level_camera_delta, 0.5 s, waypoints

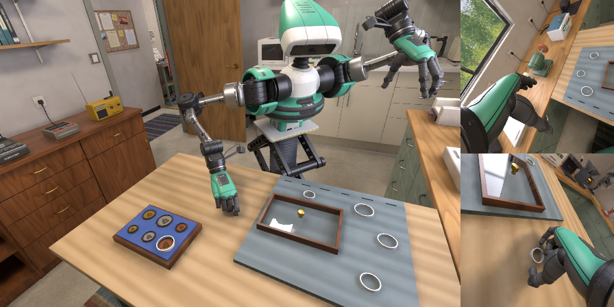R -42 561 602, 0 100 0, 36 0 -93, 36, tips 15 12 112, 15 82 112, 7 44 74, -10 40 66, -21 39 60. L 478 201 655, 0 100 0, -40 0 92, 96, tips 15 12 123, 21 -106 124, 4 -106 125, -13 -107 122, -28 -104 102. Base. Camera 564, -4 49 87, 100 8 0

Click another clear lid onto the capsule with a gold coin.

R499500500500500500488t502508495i502491495m500500500r500500500l500500500 L500500500500500500500 B500500500
